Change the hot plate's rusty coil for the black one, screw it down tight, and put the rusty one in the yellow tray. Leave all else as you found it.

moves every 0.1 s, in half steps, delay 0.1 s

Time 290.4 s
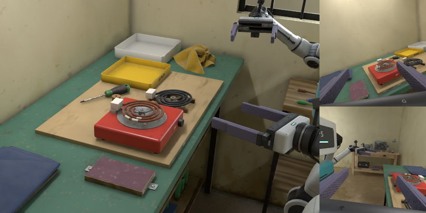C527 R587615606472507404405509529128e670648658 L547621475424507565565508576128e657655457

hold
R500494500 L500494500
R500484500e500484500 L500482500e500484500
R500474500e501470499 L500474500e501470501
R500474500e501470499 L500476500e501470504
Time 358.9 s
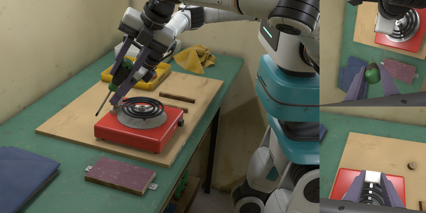C527 R471653551448583521538500593040e532597607 L478611504455588515589545500033e565547445

R503512500
R501510501
R500506500
R500502500
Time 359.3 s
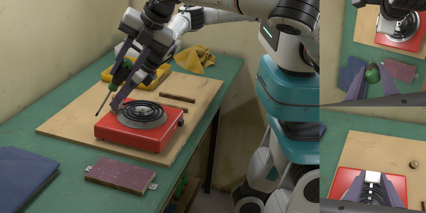C527 R471655551449583521538500593040e532598607 L478611504455588515589545500033e565547445

hold
hold
R500502500500500500511
hold
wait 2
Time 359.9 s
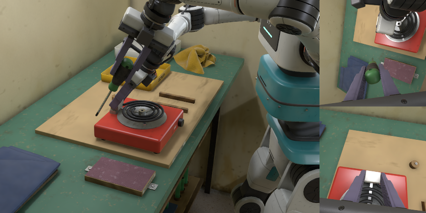C527 R471655551449583521538500593040e532598607 L478611504455588515589545500033e565547445

hold
R500500500
R501488501
R500466506500502500500
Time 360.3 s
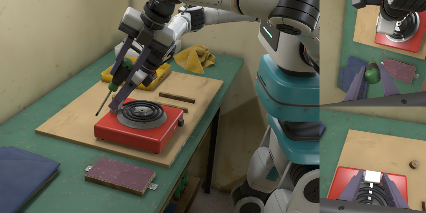C527 R471655551449583521538500593051e532598607 L478611504455588515589545500033e565547445

R498458530496506493500
R495472568491512481500
R491494602487516474493
R491512613484518471500
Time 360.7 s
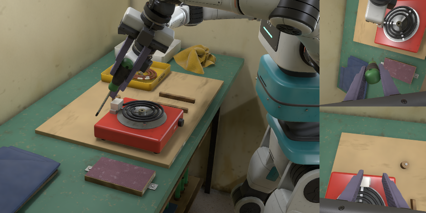C527 R470649567463591518547501588050e532595617 L478611504455588515589545500033e565547444

R492524614483520470481
R492526614483520470500
R491536604484518474488
R493556589488516478500
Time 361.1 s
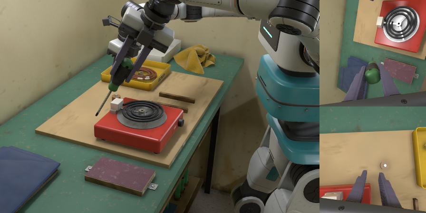C527 R468657591485598509559501581019e534598632 L478611504455588515589545500033e565547444

R497566561492510486500
R498562527497504494500
R498548504
R500532497
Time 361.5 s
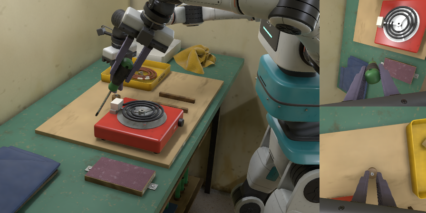C527 R468669596491599507562500579019e536603634 L478611504455588515589545500033e565547445

R501518499500500500480
R500508500
hold
hold
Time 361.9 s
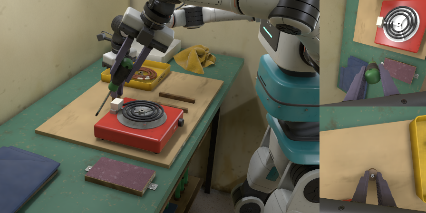C527 R468670596491599507562500579010e536604634 L478611504455588515589545500033e565547445

hold
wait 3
R500494500
R500488500
R500478500
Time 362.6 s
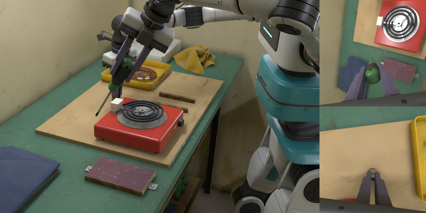C527 R468669596491599507561500579010e536604634 L478611504455588515589545500033e565547445

R500470500
R500452500
R502432496500498500500
R508410482500488500500
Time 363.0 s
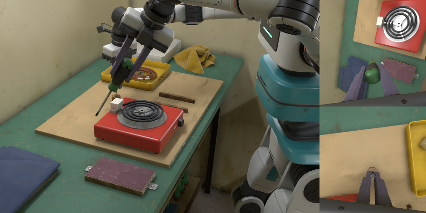C527 R468659596490599507561500579010e535599635 L478611504455588515589545500033e565547445

R518406461501476499500
R532436429501456499500
R543474405500440500500
R547494395500434500500
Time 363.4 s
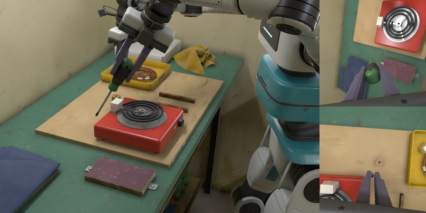C527 R474645582488599505534500594010e533593632 L478611504455588515589545500033e565547445

R547498393499432499500
R549498391499432499500
R550500393499432499500
R549500397500434500500
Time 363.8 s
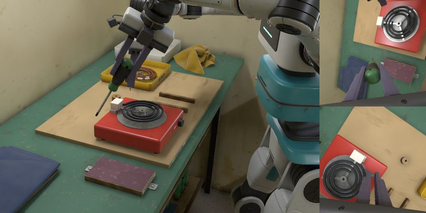C527 R485645558488599498482500598010e532593622 L478611504455588515589545500033e565547445

R546502405500440500500
R532510429499456499500
R520518457499474499500
R510514482500488500500
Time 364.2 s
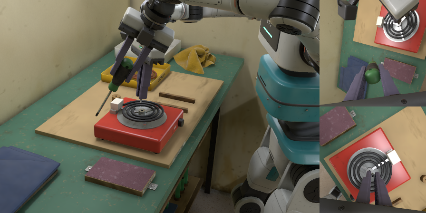C527 R493647542490599495449500586010e531593612 L478611504455588515589545500033e565547445

R503504494499496501500
hold
R499500501
hold
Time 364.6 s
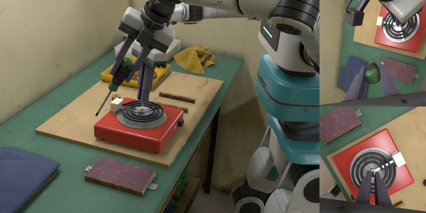C527 R493647542490599494448500586010e531594613 L478611504455588515589545500033e565547445

hold
R499508501501500499500
R499516501
R500516500501500499500
R500512500
